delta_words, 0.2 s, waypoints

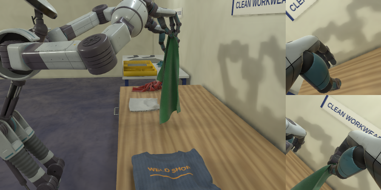R 159 66 1353, 38 91 19, 82 -42 38, 0, tips 21 48 154, 31 64 155, 6 63 154. L 170 170 1530, 25 97 7, -94 26 -24, 43, tips 22 -26 153, 30 -89 155, 6 -89 154. Base. Camera 1417, 0 29 96, 100 0 0

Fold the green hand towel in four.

R right 1 up 2 tipaway 0t503529488i498479491m501493496 L left 4 up 6 away 15 cw 5 open 1t500500500i500499500m500500500 B500500500
